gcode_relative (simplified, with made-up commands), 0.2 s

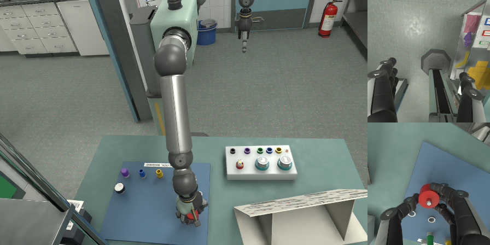R 181 -775 57, 1 1 -100, -87 -49 -1, 33, tips 0 -26 144, 23 11 146, 0 25 147, -23 10 146. L 380 154 236, 0 0 -100, 0 -100 0, 126, tips 0 76 145, 23 -74 147, 0 -74 147, -23 -74 147. Base. Camera 312 -1157 945, -19 68 -71, 98 14 -12

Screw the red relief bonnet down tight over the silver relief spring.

T1 G91 G1 X27.3 Y35.5 Z13.2 A-0.1 B-0.3 C13.9 S18.4
T1 M100 (thumb) 0.0 1.2 -0.1
T1 M100 (index) 0.0 1.0 0.7
T1 M100 (middle) 0.0 -2.1 -0.8
T2 G91 G1 X0.1 Y0.3 Z-0.1
